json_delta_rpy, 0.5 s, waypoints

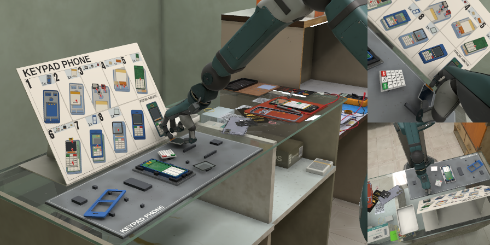R 674 -120 17, 1 -3 -100, 98 -18 1, 24, tips 16 19 107, 16 73 108, 7 44 65. Camera 74 1033 534, 43 -84 -33, -89 -45 -1

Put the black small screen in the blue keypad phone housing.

{"arm": {"position": {"x": -107.1, "y": -26.8, "z": 6.7}, "rotation": {"roll": -0.3, "pitch": 0.0, "yaw": -5.4}, "grip": 0.10, "thumb": {"thumb_x": -0.1, "thumb_y": 3.2, "thumb_z": -1.0}, "index": {"index_x": 0.2, "index_y": -4.3, "index_z": -1.3}, "middle": {"middle_x": 0.0, "middle_y": 0.2, "middle_z": -0.4}}}
